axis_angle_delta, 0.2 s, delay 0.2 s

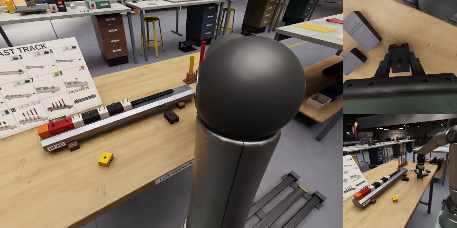R 350 -245 877, 0 0 -100, -43 90 0, 38. Base. Head -30 41. Camera 6 108 1330, 66 -37 -66, -49 -87 0

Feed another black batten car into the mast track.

position: 6.2 -0.3 4.8; rotation: 0.00 0.00 1.00 21.8; gripper: 0.0
